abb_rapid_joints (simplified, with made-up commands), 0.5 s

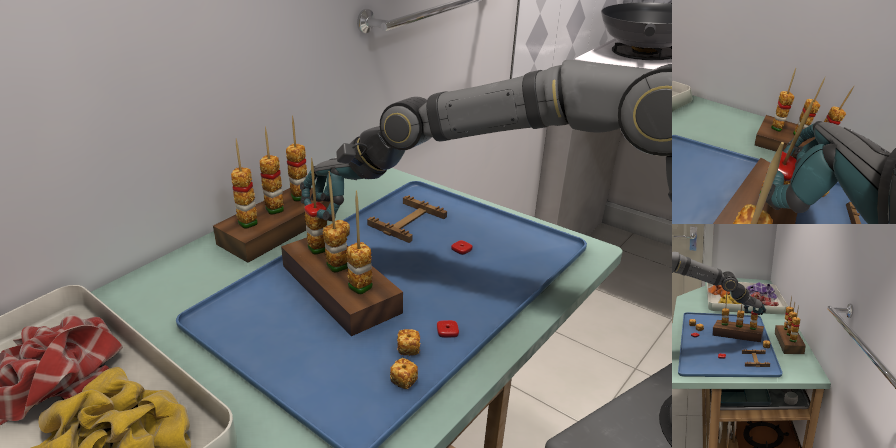R joints -4 29 23 82 -3 26 30, 590 264 109, -1 47 -88, 100 3 1, 12, tips 14 22 90, 15 56 91, 5 38 52. Torso joints 383. Base. Camera -141 634 578, 75 -42 -51, -51 -86 -5
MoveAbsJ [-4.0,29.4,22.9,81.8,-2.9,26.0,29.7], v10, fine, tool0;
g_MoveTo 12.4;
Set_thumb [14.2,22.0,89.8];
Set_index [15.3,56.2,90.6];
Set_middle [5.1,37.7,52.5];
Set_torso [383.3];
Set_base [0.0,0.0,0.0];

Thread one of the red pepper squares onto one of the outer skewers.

MoveAbsJ [-4.1,29.6,22.8,81.4,-3.0,26.3,29.7], v10, fine, tool0;
g_MoveTo 16.3;
Set_thumb [13.6,18.7,90.1];
Set_index [14.9,58.9,91.0];
Set_middle [5.1,37.8,53.3];
Set_base [0.1,-0.2,0.0];
